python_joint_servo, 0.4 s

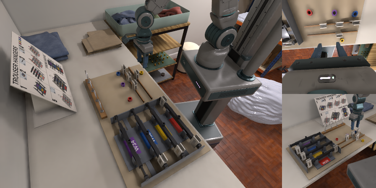R joints -4 17 -4 125 2 38 -19, 452 3 167, -1 0 -100, 29 -96 0, 48. Torso joints 522. Base. Camera 602 630 647, -16 -64 -75, -98 20 4
arm.servo_j([-0.075, 0.304, -0.077, 2.180, 0.036, 0.665, -0.324])
arm.gripper.move(0.048)
torso.move(0.522)
base.move(0.000, 0.000, 0.000)

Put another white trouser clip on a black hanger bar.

arm.servo_j([0.047, 0.482, -0.075, 2.152, 0.068, 0.513, -0.471])
